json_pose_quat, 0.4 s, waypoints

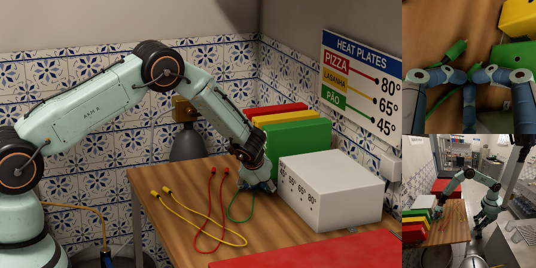R 653 223 8, 37 52 -77, 93 -19 31, 10, tips 0 -12 133, 12 6 133, -11 7 132. Base. Camera -13 -1258 817, 29 88 -37, 95 -31 0
{"arm": {"position": [0.653, 0.223, 0.008], "rotation": [0.072, -0.697, -0.633, -0.328], "gripper": 0.010, "thumb": [0.000, -0.012, 0.133], "index": [0.012, 0.006, 0.133], "middle": [-0.011, 0.007, 0.132]}, "base": [0.000, 0.000, 0.000]}

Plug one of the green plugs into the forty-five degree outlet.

{"arm": {"position": [0.653, 0.223, 0.010], "rotation": [0.071, -0.697, -0.633, -0.330], "gripper": 0.000, "thumb": [0.000, -0.009, 0.131], "index": [0.006, 0.003, 0.130], "middle": [-0.007, 0.004, 0.130]}}
